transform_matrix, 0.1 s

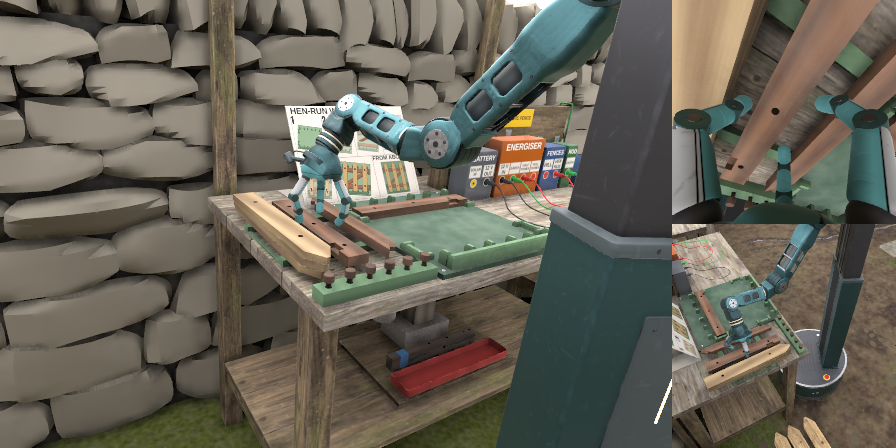R 444 340 47, 0 0 -100, 42 -91 0, 84, tips 0 -51 152, 43 25 153, -43 25 153. Base. Camera -528 431 388, 93 -13 -35, -11 -99 6
matrix: 0.909 0.418 0.001 0.444 0.418 -0.909 0.002 0.340 0.002 -0.001 -1.000 0.047; gripper: 0.084; thumb: 0.000 -0.051 0.152; index: 0.043 0.025 0.153; middle: -0.043 0.025 0.153
base: 0.000 0.000 0.000

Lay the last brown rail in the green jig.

matrix: 0.909 0.417 -0.002 0.445 0.417 -0.909 0.005 0.340 0.001 -0.006 -1.000 0.032; gripper: 0.080; thumb: 0.000 -0.048 0.152; index: 0.041 0.024 0.153; middle: -0.041 0.024 0.153
